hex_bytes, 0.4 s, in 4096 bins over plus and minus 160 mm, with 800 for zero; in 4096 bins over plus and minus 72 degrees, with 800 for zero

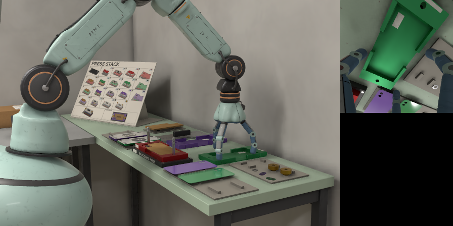R 176 341 1268, 0 100 0, 48 0 -88, 125, tips 0 -70 147, 61 35 146, -61 35 147. Base. Camera 374, 0 17 98, 100 2 0

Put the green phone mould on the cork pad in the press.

8047F88D68008008001F4800800800800800800800800800800800800
